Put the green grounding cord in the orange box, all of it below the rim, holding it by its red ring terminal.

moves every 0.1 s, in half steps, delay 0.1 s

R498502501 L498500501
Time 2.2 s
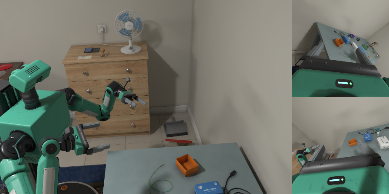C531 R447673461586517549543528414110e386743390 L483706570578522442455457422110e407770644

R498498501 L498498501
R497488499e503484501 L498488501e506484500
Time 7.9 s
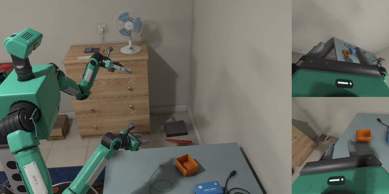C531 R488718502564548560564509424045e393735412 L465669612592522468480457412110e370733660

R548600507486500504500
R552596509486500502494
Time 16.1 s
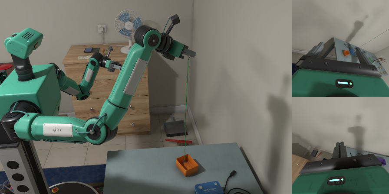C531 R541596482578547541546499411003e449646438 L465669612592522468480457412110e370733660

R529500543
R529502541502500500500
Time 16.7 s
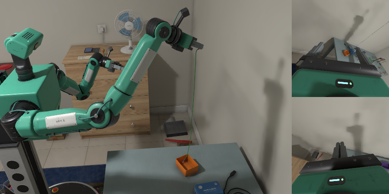C531 R551595497578547541546500411003e451638451 L465669612592522468480457412110e370733660

R504500508
hold
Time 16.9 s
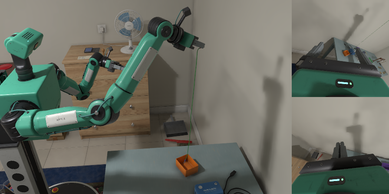C531 R552595498578547541546500411003e451638452 L465669612592522468480457412110e370733660

hold
hold
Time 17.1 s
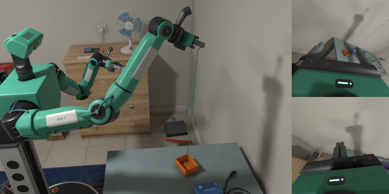C531 R553595499578547541546500411003e451638452 L465669612592522468480457412110e370733660

hold
R496502498
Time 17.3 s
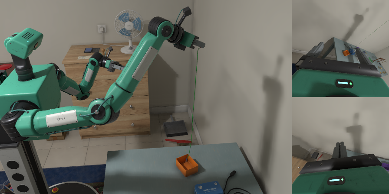C531 R553595499578547541546500411003e451638452 L465669612592522468480457412110e370733660

R494502498
hold
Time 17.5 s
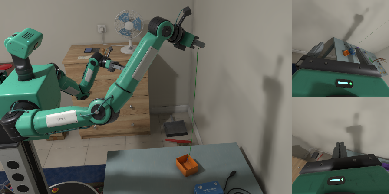C531 R553595499578547541546500411003e451638452 L465669612592522468480457412110e370733660

hold
hold
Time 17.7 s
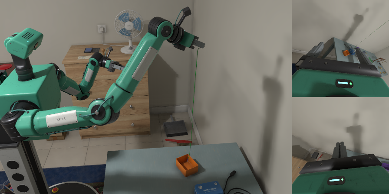C531 R552595499578547541546500411003e451638452 L465669612592522468480457412110e370733660

hold
hold
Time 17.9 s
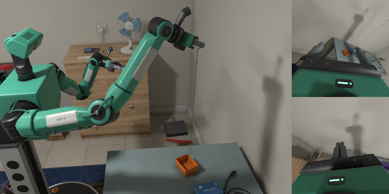C531 R552595499578547541546500411003e451638452 L465669612592522468480457412110e370733660

hold
hold
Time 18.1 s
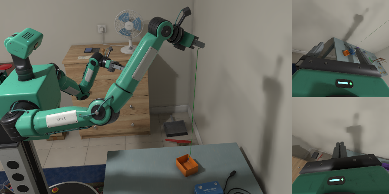C531 R552595499578547541546500411003e451638452 L465669612592522468480457412110e370733660

hold
hold
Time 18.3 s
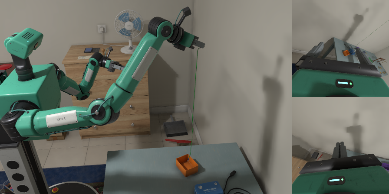C531 R552595499578547541546500411003e451638452 L465669612592522468480457412110e370733660

hold
hold
